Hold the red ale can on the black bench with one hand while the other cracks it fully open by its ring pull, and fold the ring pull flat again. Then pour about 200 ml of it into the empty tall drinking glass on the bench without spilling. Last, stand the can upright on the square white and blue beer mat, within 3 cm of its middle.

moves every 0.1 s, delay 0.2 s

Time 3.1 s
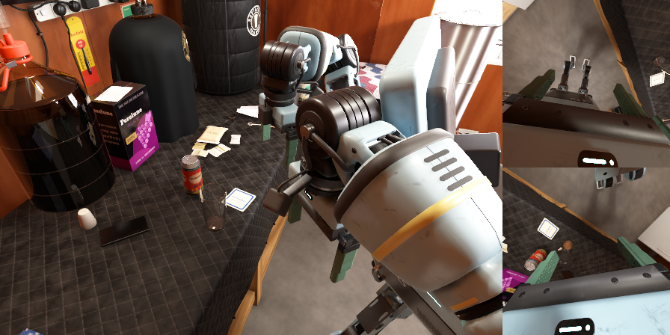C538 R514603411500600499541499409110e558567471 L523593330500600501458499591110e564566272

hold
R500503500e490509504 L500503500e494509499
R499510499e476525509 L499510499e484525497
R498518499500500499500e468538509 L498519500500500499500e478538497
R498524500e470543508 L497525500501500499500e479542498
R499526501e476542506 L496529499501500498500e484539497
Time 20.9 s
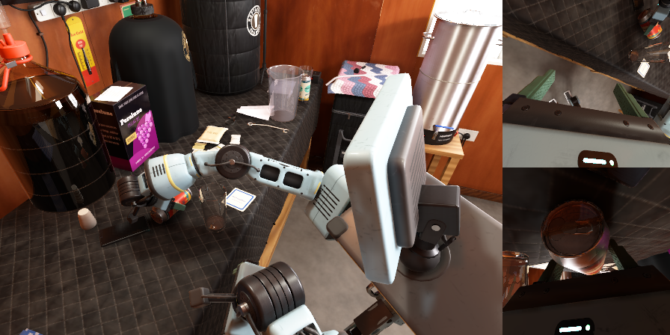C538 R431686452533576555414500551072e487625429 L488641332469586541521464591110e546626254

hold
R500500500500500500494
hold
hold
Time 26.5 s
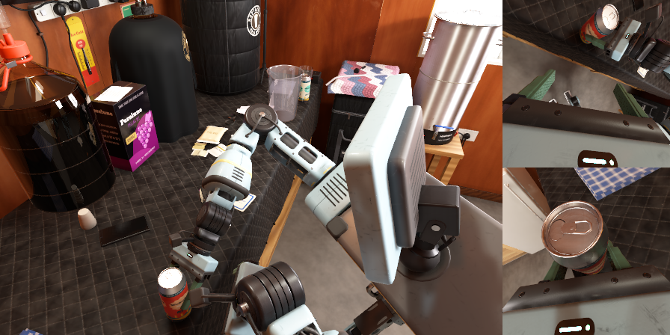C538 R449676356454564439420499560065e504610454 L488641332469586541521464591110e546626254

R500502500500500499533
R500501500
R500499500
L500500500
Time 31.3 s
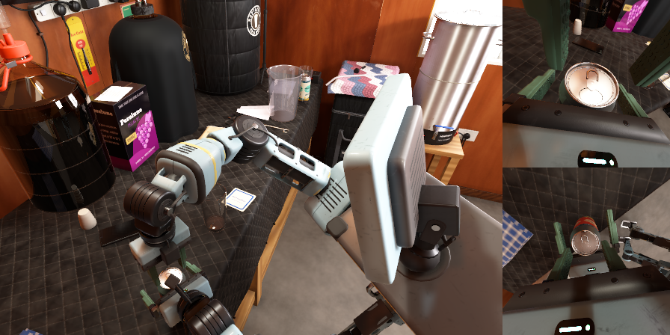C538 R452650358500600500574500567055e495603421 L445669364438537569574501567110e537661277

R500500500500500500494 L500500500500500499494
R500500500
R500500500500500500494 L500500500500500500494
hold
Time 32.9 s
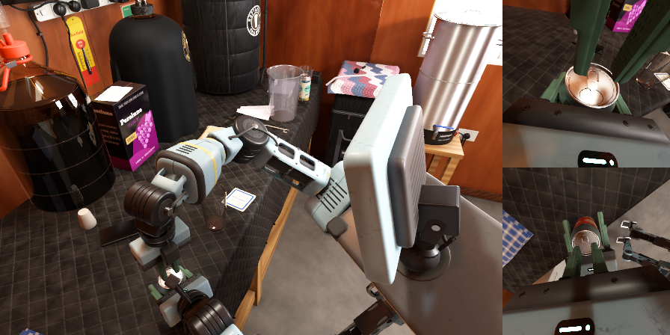C538 R452650358500600500574500567020e495603421 L445669364438538569574500567068e537661278

L500500500500500500494
hold
L500500500500500500494
hold
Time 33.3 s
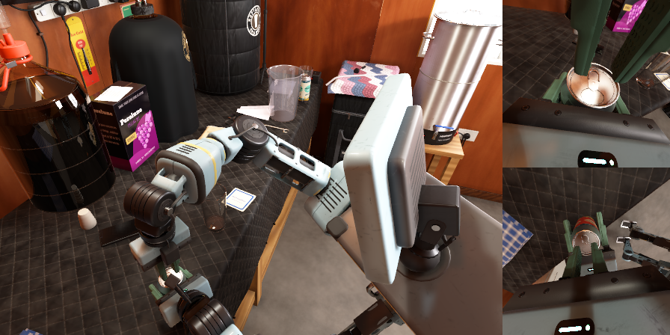C538 R452650358500600500574500567020e495603421 L445669364438538569574500567065e537661278

hold
R500502500 L500501500
R500505500 L500503500
R500506500 L500504500
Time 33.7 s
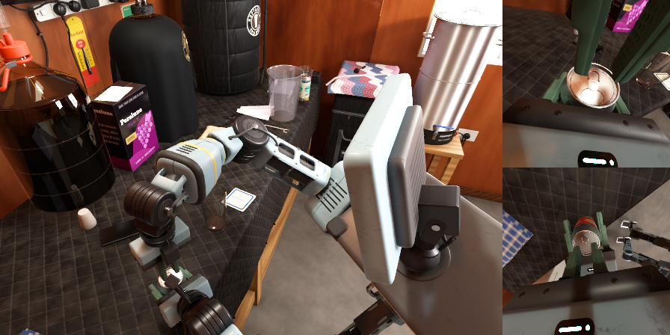C538 R452650358500600500574500567020e495603421 L445669364438537569574500567065e537661278

R500506500 L500506500
hold
hold
hold
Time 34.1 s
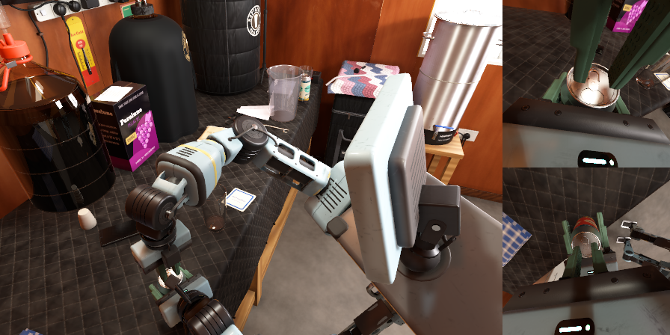C538 R452653358500600500574500567020e494603422 L445669364438537569574500567065e537661278

R499504501
R499508501
R499510501
R499509501
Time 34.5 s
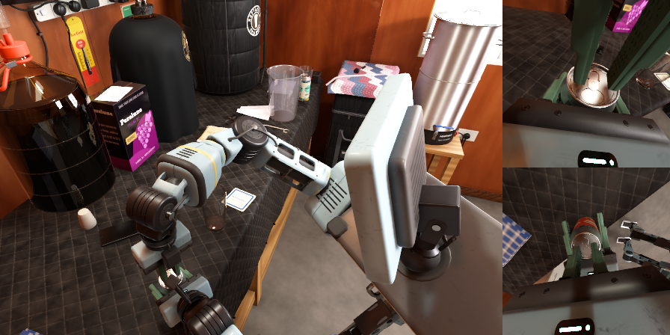C538 R452654358500600500574500567020e494603422 L445669364438537569574500567065e537661278

R500506500
hold
hold
R499502501
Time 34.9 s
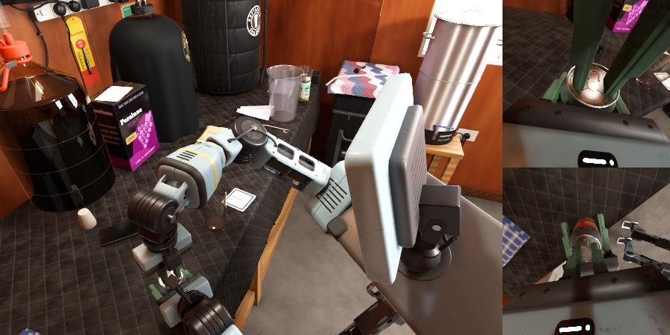C538 R452656358500600500574500567020e494604422 L445669364438537569574500567065e537661278

R498499501
hold
hold
hold
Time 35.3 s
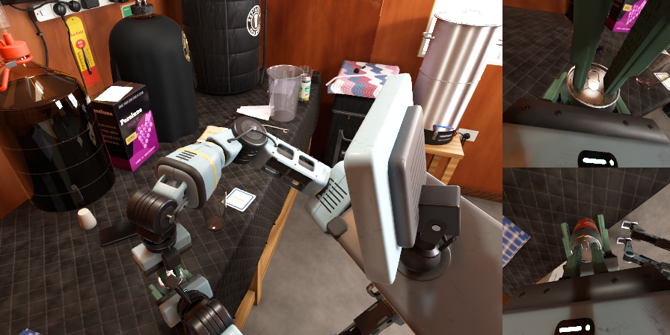C538 R452656358500600500574500567020e494604422 L445669364438537569574500567065e537661278

R499500501500500500496
hold
R499500502
hold
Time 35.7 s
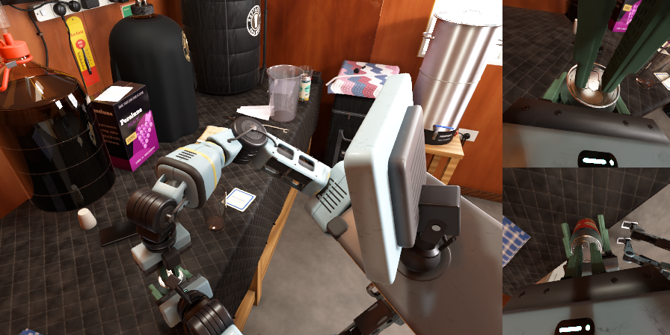C538 R452655358500600500574500567016e494604422 L445669364438537569574500567065e537661278

R499501501
R499501501
R499501501
hold
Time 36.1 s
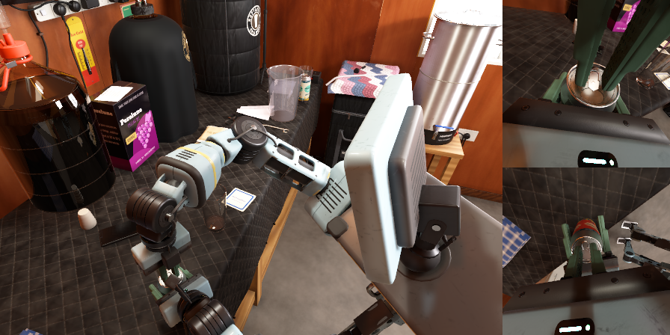C538 R451655359500600500574500567016e494604423 L445669364438537569574501567065e537661278

hold
R499501501500500500492
R499501500500500500492
R500501500500500500492
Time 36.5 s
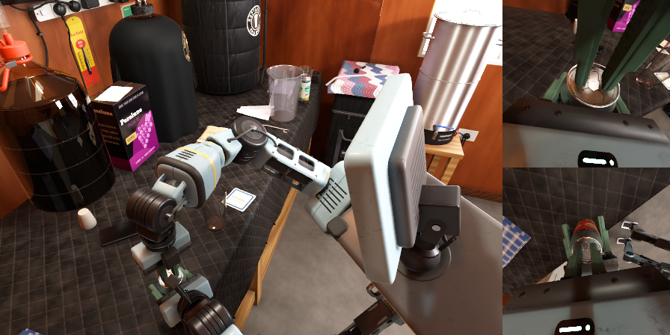C538 R451656359500600500574500567016e494604423 L445669364438537569574501567064e537661278

hold
hold
hold
hold
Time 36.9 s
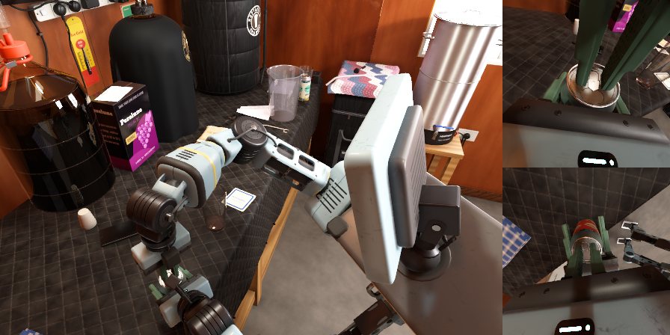C538 R451656359500600500574500567015e494604423 L445669364438537569574501567064e537661278

hold
R499501500501500501500
R499500500502500502500
R499500500503500502500
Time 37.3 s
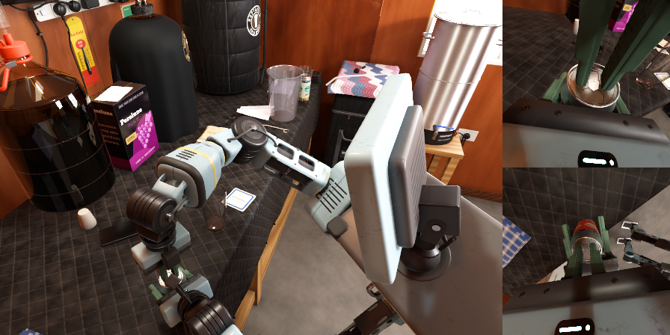C538 R451656359500600500574500567015e494604423 L445669364438537569574501567064e537661278

R500500501503500502500
R500500501502500502500e500500500
R500500501502500502500e499501499
R499500500503500503500e499501498
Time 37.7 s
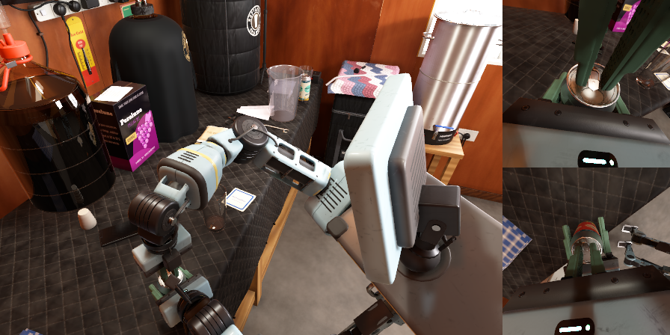C538 R451656359496600504574500567015e494603422 L445669364438537569574501567064e537661278

R499500500504500503500
R499500501504500503500e498502497
R499500501504500504500
R499499501504500504500e497505498
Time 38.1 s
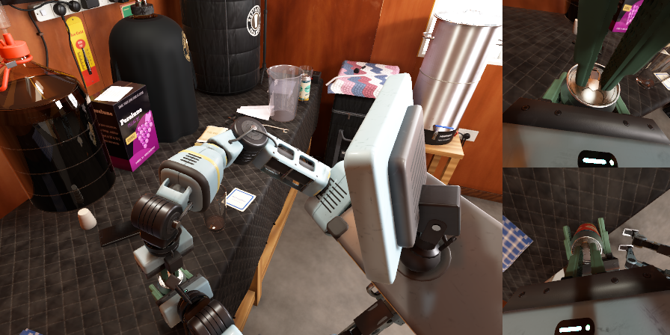C538 R451656359493599508574500567015e494603421 L445669364438537569574500567064e537661278

R499499500504500504500
R499499500503500503500e497505498
R499499501503500503500e496507499
R499499501503500503500e496508499
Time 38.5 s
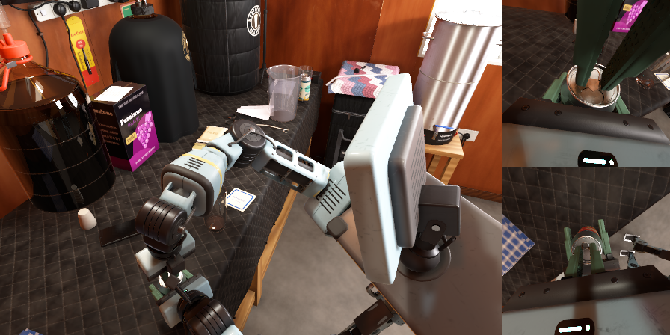C538 R451655359488598513574500567015e493605420 L445670364438537569574500567064e537661278

R499499501504500504500e496507498
R499499500504500504500e496507497
R499498500504500504500e496508497
R499499501503500503500
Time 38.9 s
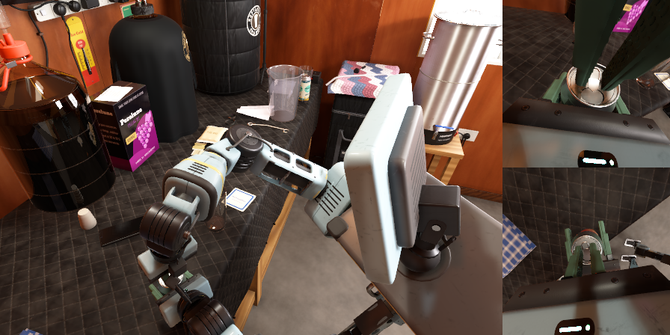C538 R451655359484597518574500567015e491608419 L445670364438537569574500567064e537661278

R499499501502499502500e498504499
Re498504499
R499499501501500501500 L500505500
hold
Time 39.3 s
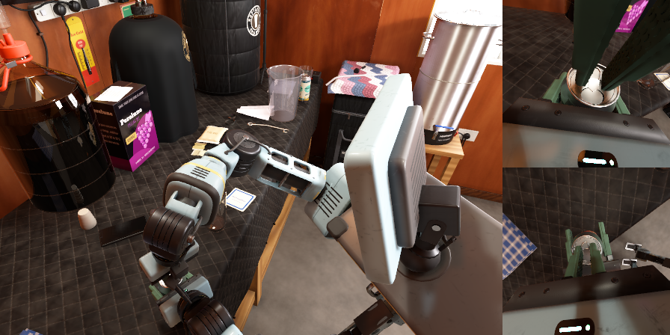C538 R451655359481596521574500567015e490611419 L445670364438537569574500567064e537661278

hold
R499499501501500501510
R499499500501500501505
hold
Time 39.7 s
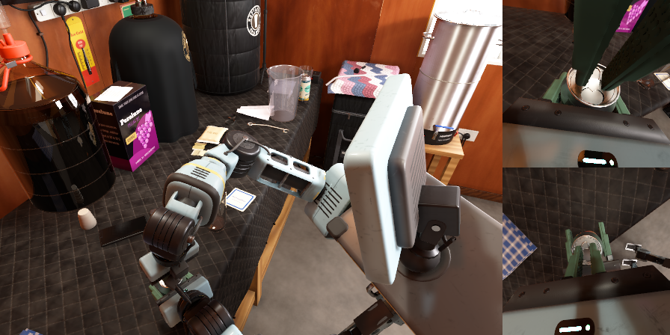C538 R451655359481596521574500567015e489612419 L445670364438537569574500567064e537661278

hold
hold
hold
R500500500
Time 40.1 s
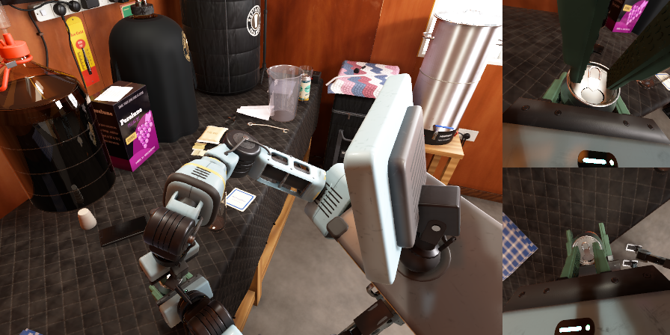C538 R451655359480596522574500567025e490611418 L445670364438537569574500567064e537662278

hold
hold
hold
R499494500500498500497e500501502
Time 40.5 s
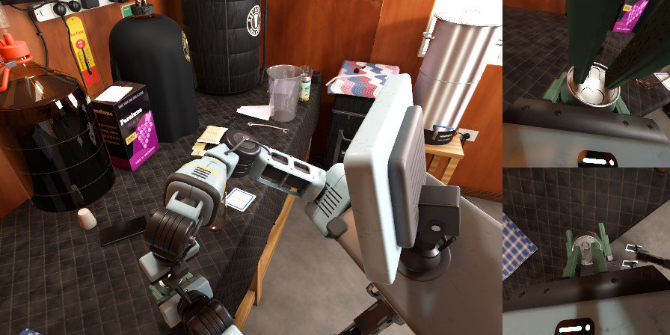C538 R451655359480596522574500567020e490611418 L445670364438537569574500567064e537662278

R499488500499496499500e499503502
R498491500498488497500
R498497501497479496500
R497500501496473495500
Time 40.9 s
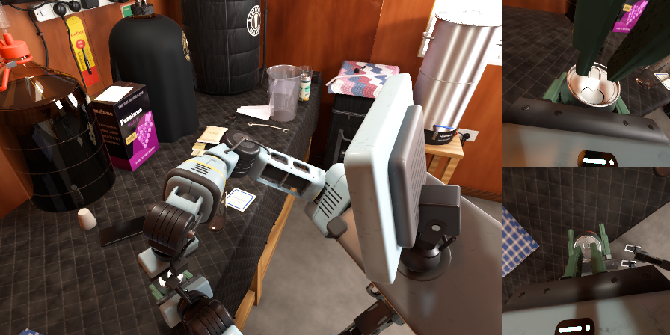C538 R451652359480596520571500571017e489612419 L445670364438537569574500567064e537661278

R497500501495471494500e499509515
R498500501495470494500
R498499500495470494500
R499499501496470494500
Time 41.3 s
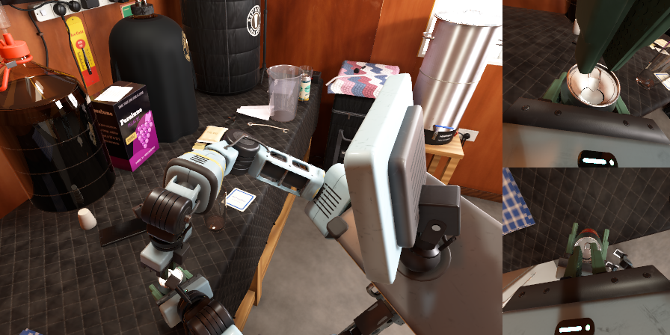C538 R450651359483598506537501593017e489614424 L445670364438537569574500567064e537661278

R499500501496470494500e498510507
R499500501495469494500
R498500501495469494500
R499499502495470494500e497509500
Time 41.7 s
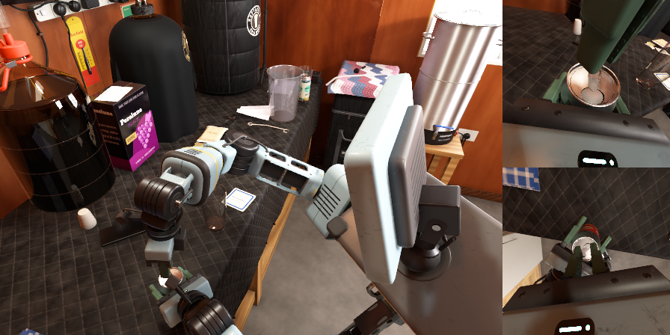C538 R450651359492599493493506600017e489617428 L445670364438537569574500567064e537661278

R499500502496470494500
R499500502496472495500e499500496
R500500502496475495500
R500504502497483497500
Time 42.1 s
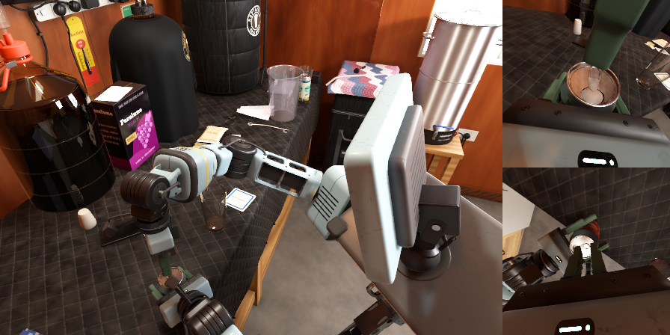C538 R449651360507599486451515586017e488621428 L445670364438537569574500567064e537661278

R500509500499492498500
R500508500500497499500
hold
R500500500
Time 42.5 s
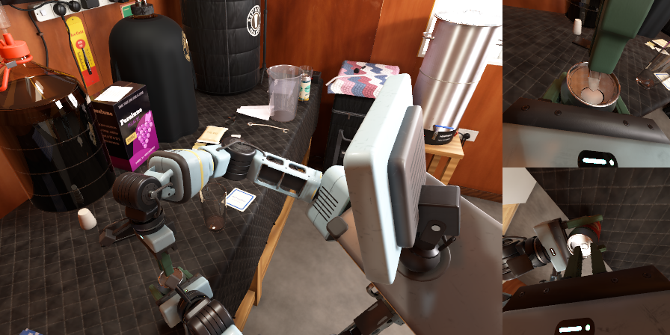C538 R450653361514598485435521573017e487621427 L445670364438537569574500567064e537661278

hold
hold
Re502492500
Re505485501
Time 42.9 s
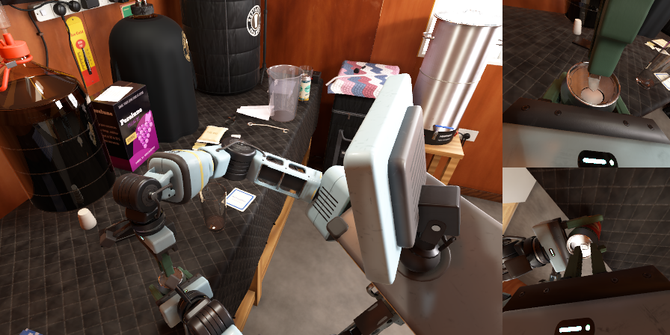C538 R450653361514598485434521572017e487622427 L445670364438537569574500567064e537662278

Re505484500
R499501500e506484500
R499501500e506484499
R500501500e506485499
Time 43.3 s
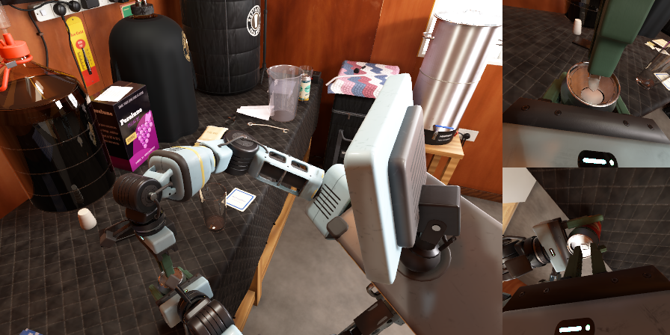C538 R450653361514598485434521572017e489617428 L445670364438537569574500567064e537661278

Re506485498
Re506485497
hold
hold
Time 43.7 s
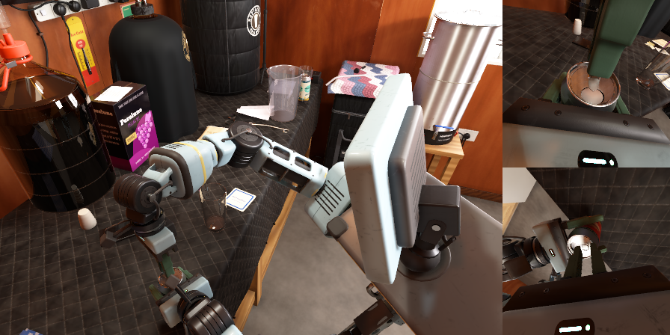C538 R450653361514598485434521573017e492610427 L445670364438537569574500567064e537661278

hold
R499504500
R500506499
R502505498 L499505501
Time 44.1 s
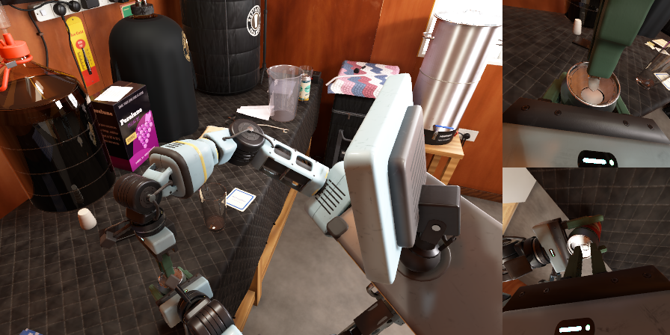C538 R450653360514598484434521572017e493608427 L445670364438537569574500567064e537661278

R504503496 L499506501
R505503494 L498506502
R506503492 L498507503
R506504492 L497507503
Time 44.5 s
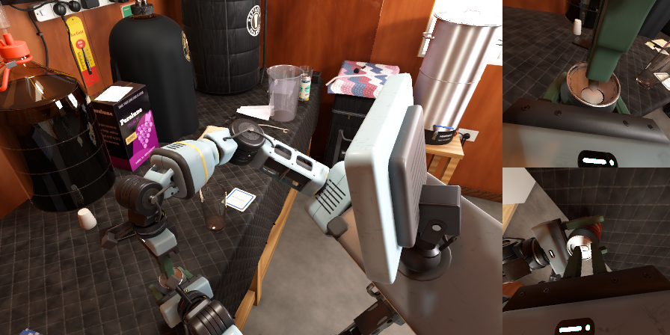C538 R450654360512598485434520573018e493608427 L445670364438537569574500567064e537662277

R506504492 L496508504
R507504492 L496508505
R508504491 L495508506
R508504490498499496500 L494509507
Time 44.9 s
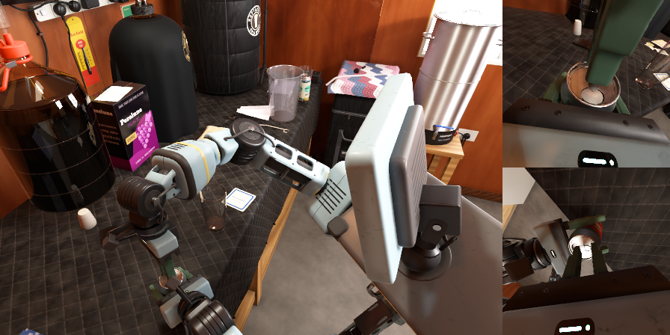C538 R451654359511598486435518573019e493607426 L445669364437536569574500567064e537662277

R509504489497499495507 L493510508
R510504489496498495500 L493510509
L492510509
R510505489496498495500 L492510509
